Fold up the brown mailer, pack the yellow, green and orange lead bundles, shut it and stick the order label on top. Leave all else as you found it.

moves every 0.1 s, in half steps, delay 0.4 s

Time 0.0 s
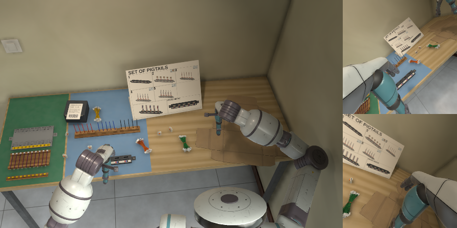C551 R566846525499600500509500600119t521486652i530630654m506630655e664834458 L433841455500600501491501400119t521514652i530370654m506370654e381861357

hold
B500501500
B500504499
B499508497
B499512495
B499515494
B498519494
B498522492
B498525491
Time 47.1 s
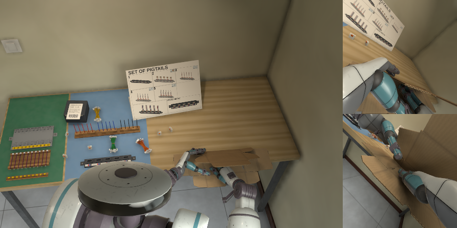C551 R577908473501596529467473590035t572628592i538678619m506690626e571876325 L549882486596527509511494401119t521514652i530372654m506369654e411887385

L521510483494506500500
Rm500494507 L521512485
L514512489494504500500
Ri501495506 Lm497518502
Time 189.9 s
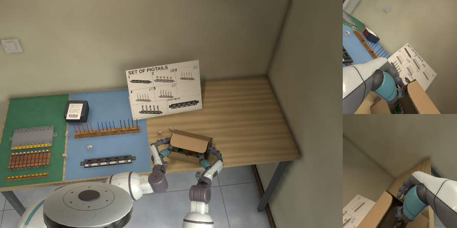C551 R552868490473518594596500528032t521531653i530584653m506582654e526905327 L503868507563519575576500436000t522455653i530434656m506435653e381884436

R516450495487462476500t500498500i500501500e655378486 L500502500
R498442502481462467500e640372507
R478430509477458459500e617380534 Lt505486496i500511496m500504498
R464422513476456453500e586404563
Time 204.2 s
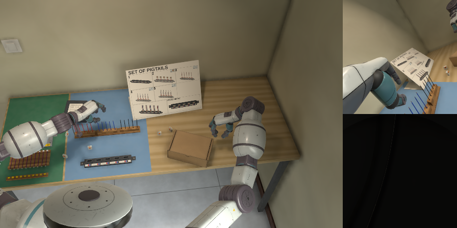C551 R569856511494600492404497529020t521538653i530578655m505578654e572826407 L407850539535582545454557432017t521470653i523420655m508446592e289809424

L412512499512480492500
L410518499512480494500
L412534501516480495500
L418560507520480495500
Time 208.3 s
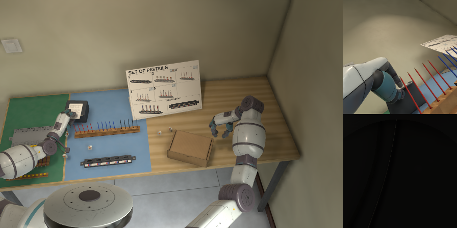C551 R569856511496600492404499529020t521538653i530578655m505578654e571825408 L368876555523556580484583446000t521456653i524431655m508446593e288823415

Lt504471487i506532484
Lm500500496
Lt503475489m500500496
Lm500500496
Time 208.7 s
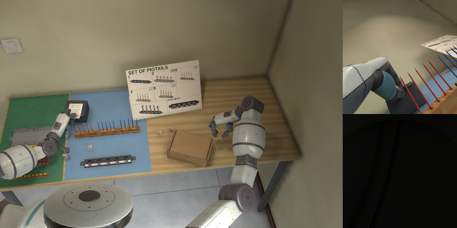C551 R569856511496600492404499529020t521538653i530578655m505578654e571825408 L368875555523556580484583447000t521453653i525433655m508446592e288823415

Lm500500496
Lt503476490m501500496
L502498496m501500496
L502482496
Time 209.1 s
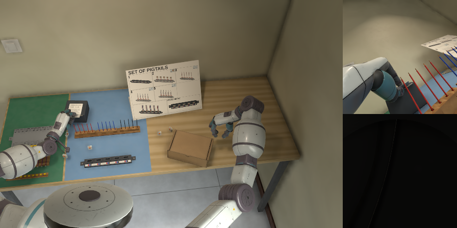C551 R569856511496600492404499529020t521538653i530578655m505578654e571825408 L368875556523555580485583447000t522450651i525434655m508446586e288823415

L500468496m500499497
L500454496
L500442496
L500426494
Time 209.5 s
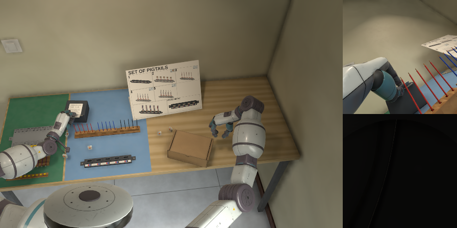C551 R569856511496600492404499529020t521538653i530578655m505578654e571826408 L368875556523555580485583447000t522449651i525434655m509446582e288823415

L502414492
L502408492
L520418487
L553442478498502496500
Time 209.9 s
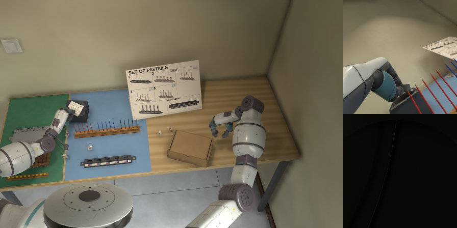C551 R569856511496600492404499529020t521538653i530578655m505578654e571825408 L368864555523556580484583447000t521449651i526436655m509445579e285815413

L585468471496502494500e509510516
L605482470498502494500e519532527
L615490466498502494500e529548535
L619496464496502494500
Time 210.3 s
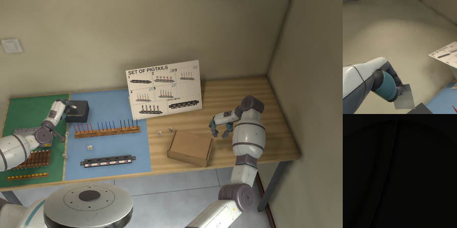C551 R569856511496600492404499529020t521538653i530578655m505578654e571825408 L371846552524556579484583446000t521449651i526436655m509445579e282807412

L619496464496502494500
L617500464498504494500
L617500464498504494500e552564546
L617500464498502494500e560562550
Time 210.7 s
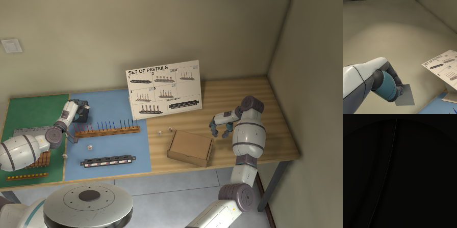C551 R569856511496600491404499529020t521538653i530578655m505578654e571825408 L394842545528556578487582445000t521449651i526436655m509445579e288816419

L619498464498502494500e568566551
L617500464496504492500e574568547
L617500462496504492500e580564547
L617500464498502494500t505477490m500499499e588564547
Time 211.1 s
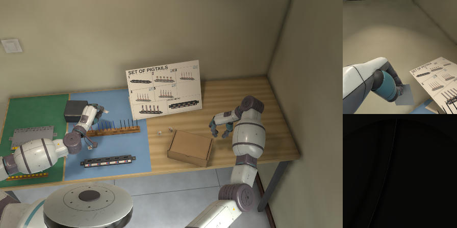C551 R569856511496600491404499529020t521538653i530578655m505578654e571825408 L420842537532557576490582443000t521449651i526436655m509445579e299831429

L617502464498502494500e596564544
L617506464496502494500e601562538
L615514464496502494500e603560530
L615528464498504494500e603560522
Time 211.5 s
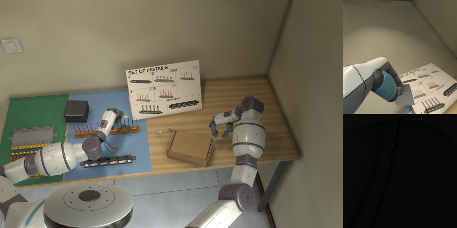C551 R569856511496600491404499529020t521538653i530578655m505578654e571825408 L443842530536557574493581442000t521449651i526436655m509445579e312841437

L613534466498504494500e604558514
L613534466498502494500e606554508
L613526464498502494500e608548506
L615520464496502494500e610542504
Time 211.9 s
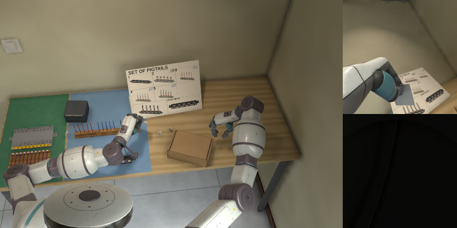C551 R569856511496600492404499529020t521538653i530578655m505578654e571825408 L468844522539557572496580440000t521449651i526436655m509444578e333855445

L617512464496504494500e612534504
L617506464496504494500e614528500
L611506464496502494500e610524496
L603504468498502494500e600516494
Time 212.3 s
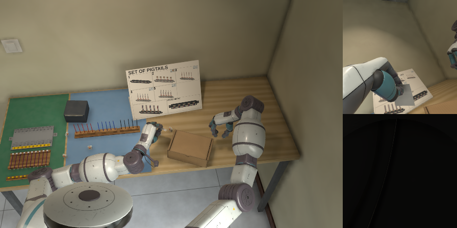C551 R569856511496600491404499529020t521538653i530578655m505578654e571825408 L496851514544556570498579438000t521449651i526436655m509444578e363869447

L575504475t506478491e572510495
L534500489500502498500e534504497
R498500500 L506500498e506500500
Le498498500
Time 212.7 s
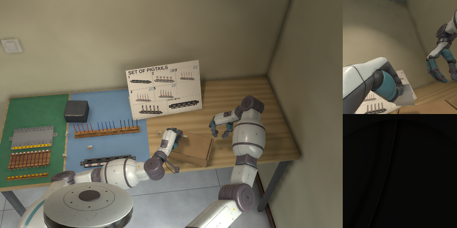C551 R569856511496600491404499529020t521538653i530578655m505578654e571825408 L521853506547556568501577436000t521449651i526436655m509444578e386874447

hold
hold
hold
L500500498
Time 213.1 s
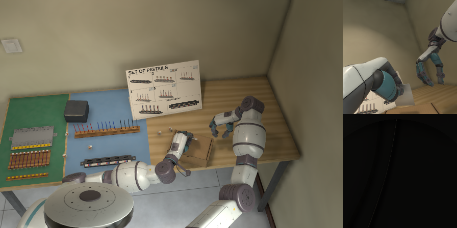C551 R569856511496600492404499529020t521538653i530578655m505578654e571825408 L529853504549555568501577436000t522449651i526436655m509444578e390874446

L500500498i505530485
hold
hold
L502520500510494490500
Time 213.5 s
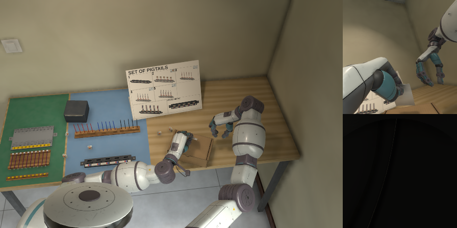C551 R569856511496600492404499529020t521538653i530578655m505578654e571825408 L529853504549555567501577436000t522449651i526436655m509444578e390874446

L506538500523488481500e511534464
L508548496525488479500e515536463
R498500500 L506542498521490483500
R482506503 L502538496500494492500
R462512509 L500528496482498503500
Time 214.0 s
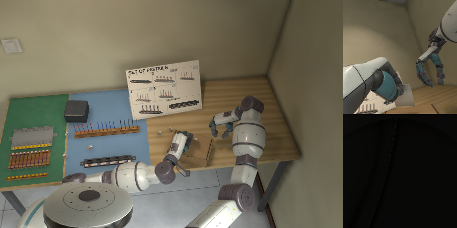C551 R569856511496600492404499529020t521538653i530578655m505578654e571825408 L529856504549550571506580440000t521449651i526436655m509444578e392878442

R437518516 L498520496474500509500
R421524519 L498520496472500509500e506500498
R413526523 L498516496474500507500e508498502
R417528521 L498512496476500507500e510498502
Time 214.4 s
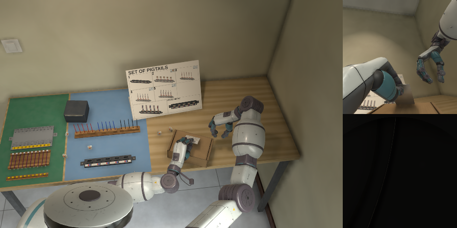C551 R567857511496600492404499529020t521538653i530578655m505578654e571826408 L530863503549539578517583448000t521449651i526436655m509444578e394882438

R419526519 L500510496476500509500e512498502
R427522517 L500506498478500507500e512496504
R456514510 L500504498486500505500
R484504503
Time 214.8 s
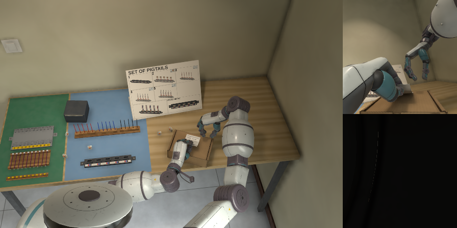C551 R550862516496600491404499529020t521538653i530578655m505578654e564833411 L530868502546558568512571431000t521449651i526436655m509444578e395883437

R500498500502502502500
hold
hold
Lt507478491i506530484
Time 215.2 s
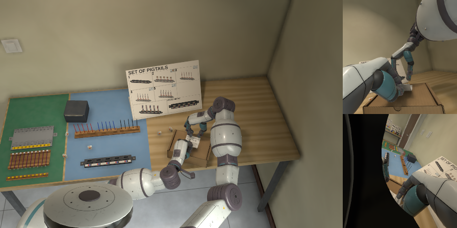C551 R537866519497600491404499529020t521538653i530578655m505578654e561836412 L529870501543568559509562422000t522449651i526436655m509444578e397882438

hold
R502500498 L498500500
L498498502
hold
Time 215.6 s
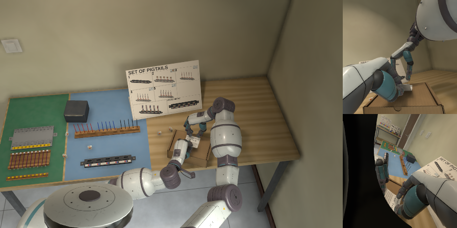C551 R537866519496600492405498530020t521538653i530578655m505578654e561837412 L529870501543568559509562422000t522449651i526436655m509444578e397882438

hold
hold
R494520492502500498500 Lt506483493i505523489
R489538484506500498500 Lt502494498i501508497
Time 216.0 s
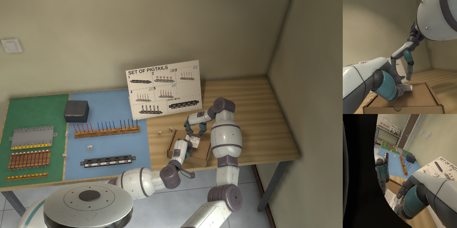C551 R537866518496600492405498530020t521538653i530578655m505578654e561837412 L529870501543568559509562422000t521449651i525436654m509444578e397882438

R491540486 Lt500501500i500499500
R496526496
R498520500 Lt501501500
R500524500 Lt501501500i500500499
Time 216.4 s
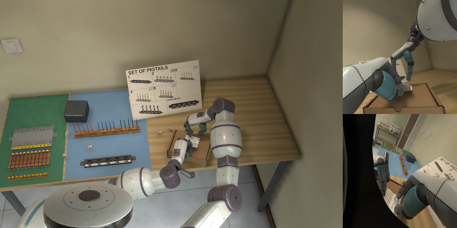C551 R536869517496600493404499530020t521538653i530578655m505578654e562840409 L529870502543568559509562422000t521449651i525436654m509444578e397882438

Re502504496 Lt501503500i500498499
R500524502 Lt501507501i499492500m500501504
Lt501510501i499490500m500503505
Rm501501501 Lt501510502i499494501m500500507
